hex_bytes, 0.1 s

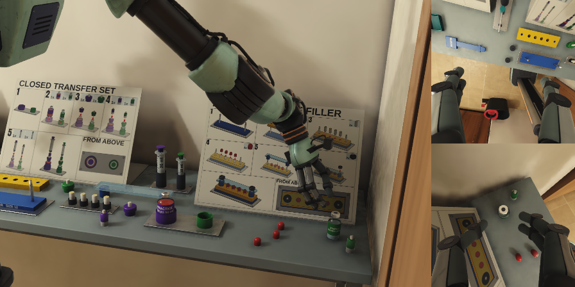R 269 504 1052, 44 85 -30, -56 0 -83, 53, tips 0 -36 146, 12 35 147, -12 34 146. L -761 288 1228, 0 100 0, 100 0 -7, 126, tips 0 75 145, 12 -74 147, -12 -74 147. Base. Camera 604, 1 34 94, 100 -2 0

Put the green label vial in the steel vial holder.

7FD8068128008008009EB8008307FF8007C87FF8007CC7FF800800800800800800000800800800800800800800800800800800800
